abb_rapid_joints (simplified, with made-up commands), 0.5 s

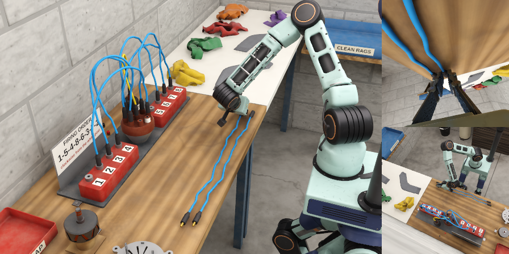R joints -121 -51 -122 124 -99 86 -30, 416 -284 30, 0 -75 -66, 100 -2 2, 14. Torso joints 311. Base. Camera 52 1094 924, 32 -76 -56, -93 -38 -2
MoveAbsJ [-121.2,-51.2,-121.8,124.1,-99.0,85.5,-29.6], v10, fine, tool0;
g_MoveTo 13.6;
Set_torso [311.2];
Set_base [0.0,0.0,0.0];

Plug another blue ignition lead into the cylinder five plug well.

MoveAbsJ [-112.4,-46.6,-110.4,118.7,-86.5,80.0,-28.3], v150, fine, tool0;
g_MoveTo 0.2;
